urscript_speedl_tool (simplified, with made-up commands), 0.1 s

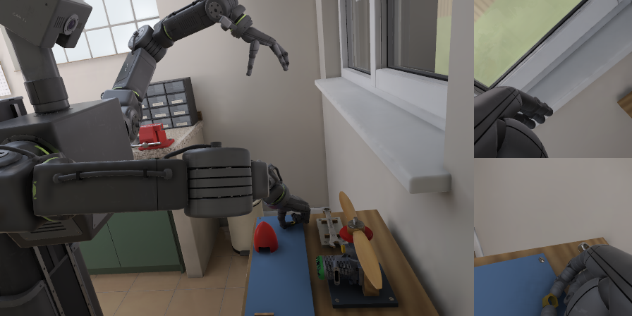R 81 452 738, -4 99 9, 90 0 44, 3, tips 15 27 89, 16 49 90, 6 36 60, -8 34 54, -18 33 48. L 73 62 903, 0 100 0, -100 0 5, 81, tips 13 10 103, 18 -89 104, 3 -90 105, -11 -90 102, -24 -88 86. Base. Camera 448, -5 31 95, 99 15 0

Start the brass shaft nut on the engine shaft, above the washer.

right: speedl(in_tool([0.003, 0.000, -0.030, 0.00, 0.00, 0.00]), a=5)
right: rq_move(254)
right: set_thumb([0.000, 0.000, 0.000])
right: set_index([0.000, 0.000, 0.000])
right: set_middle([0.000, 0.000, 0.000])
right: set_ring([0.000, 0.000, 0.000])
right: set_little([0.000, 0.000, 0.000])
left: speedl(in_tool([0.000, 0.000, 0.000, 0.00, 0.00, 0.00]), a=5)
left: rq_move(0)
left: set_thumb([0.000, 0.000, 0.000])
left: set_index([0.000, 0.000, 0.000])
left: set_middle([0.000, 0.000, 0.000])
left: set_ring([0.000, 0.000, 0.000])
left: set_little([0.000, 0.000, 0.000])
set_base([0.000, 0.000, 0.00])
